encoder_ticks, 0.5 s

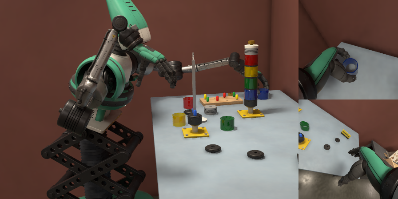R joints 27 75 53 124 91 -115 24, 379 -400 279, 0 0 -100, 100 0 0, 96, tips 15 -12 123, 21 106 124, 4 106 125, -13 107 122, -28 104 102. L joints 75 50 -40 76 33 -70 84, 747 432 45, 40 -22 -89, -49 -87 0, 68, tips 15 -4 125, 23 -86 125, 6 -89 125, -10 -40 66, -21 -39 60. Torso joints 92. Base. Camera 671 -1636 580, -24 93 -27, 97 23 -6
2356,2900,2647,3460,3083,738,2322,96,15,-12,123,21,106,124,4,106,125,-13,107,122,-28,104,102,2900,2621,1593,2910,2421,1254,3008,68,15,-4,125,23,-86,125,6,-89,125,-10,-40,66,-21,-39,60,92,0,0,2048

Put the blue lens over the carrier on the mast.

2356,2900,2647,3459,3083,738,2322,96,15,-12,123,21,106,124,4,106,125,-13,107,122,-28,104,102,2891,2619,1592,2909,2417,1263,3014,53,15,-12,125,23,-77,125,6,-79,125,-10,-40,66,-21,-39,59,92,0,0,2048
